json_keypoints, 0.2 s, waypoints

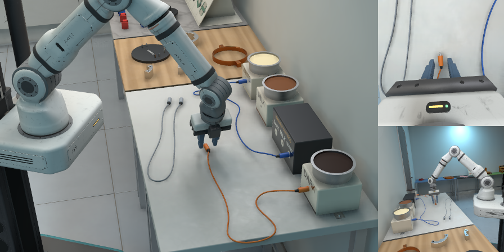R 550 81 30, -19 28 -94, 83 56 -1, 33. Base. Camera 991 -1408 1074, -27 80 -54, 95 30 -3
{"arm": {"points": [573.0, 48.3, 143.3, 528.1, 66.9, 30.5, 571.8, 96.1, 30.2]}, "base": [0.0, 0.0, 0.000]}

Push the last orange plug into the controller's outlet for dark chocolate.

{"arm": {"points": [572.6, 47.4, 132.2, 527.8, 65.9, 19.4, 571.5, 95.1, 19.0]}, "base": [0.1, 0.0, 0.000]}
